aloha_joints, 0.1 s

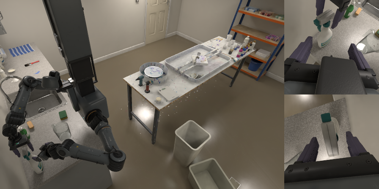R joints 128 -1 -116 77 -57 43 -88, 519 80 243, 2 21 -98, 100 -10 0, 70. L joints 140 82 -119 135 -42 19 100, 430 185 296, 41 -71 -58, -87 -50 0, 94. Torso joints 494. Base. Camera 285 1003 1324, -47 -56 -68, -78 63 2
[2.441, 1.423, -2.070, 2.348, -0.737, 0.338, 1.748, 1.00, 2.228, -0.015, -2.031, 1.345, -0.991, 0.757, -1.534, 0.74, 0.494, 0.000, 0.000, 0.000]

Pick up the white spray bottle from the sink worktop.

[2.441, 1.423, -2.070, 2.348, -0.738, 0.338, 1.748, 1.00, 2.227, -0.015, -2.031, 1.345, -0.991, 0.757, -1.535, 0.32, 0.494, 0.000, 0.000, 0.000]
